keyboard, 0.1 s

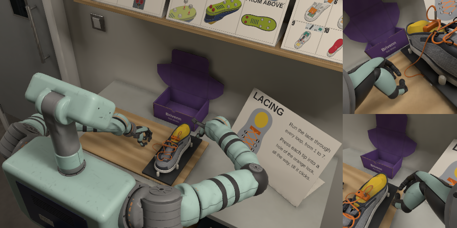R 113 999 1025, -52 84 19, 48 10 87, 3, tips 15 28 91, 15 51 92, 5 36 62. L -104 1107 1078, 30 94 -17, -50 1 -86, 3, tips 14 -28 91, 15 -52 91, 5 -36 62. Base. Camera 1150, 0 65 76, 100 0 0

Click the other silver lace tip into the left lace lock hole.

R> x1 L> d6 f4 s1 e3 j1
